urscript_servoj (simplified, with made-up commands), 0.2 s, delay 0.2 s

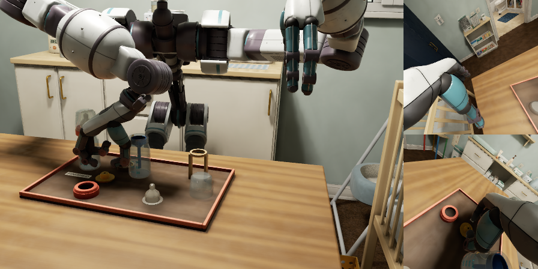R joints 146 13 -118 91 -83 102 -20, 753 -30 42, 0 0 -100, 1 -100 0, 17, tips 24 30 133, 26 82 135, 8 54 92. L joints 129 55 -63 87 71 -87 28, 861 391 304, 0 0 -100, -100 0 0, 119, tips 22 14 152, 30 -130 154, 6 -130 154. Torso joints 272. Camera 1589 299 436, -94 -10 -33, -11 99 2
right: servoj([2.5512, 0.2247, -2.0617, 1.5887, -1.4454, 1.7856, -0.3514])
right: rq_move(218)
right: set_thumb([0.024, 0.030, 0.133])
right: set_index([0.026, 0.082, 0.135])
right: set_middle([0.008, 0.054, 0.092])
left: servoj([2.2552, 0.9607, -1.0951, 1.5130, 1.2437, -1.5193, 0.4807])
left: rq_move(0)
left: set_thumb([0.022, 0.014, 0.152])
left: set_index([0.030, -0.130, 0.154])
left: set_middle([0.006, -0.130, 0.154])
set_torso([0.272])

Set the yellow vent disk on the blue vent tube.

right: servoj([2.5340, 0.2226, -2.0684, 1.5849, -1.4579, 1.7748, -0.3469])
right: rq_move(236)
right: set_thumb([0.025, 0.037, 0.133])
right: set_index([0.027, 0.076, 0.135])
right: set_middle([0.008, 0.054, 0.093])
left: servoj([2.2551, 0.9599, -1.0954, 1.5117, 1.2435, -1.5191, 0.4802])
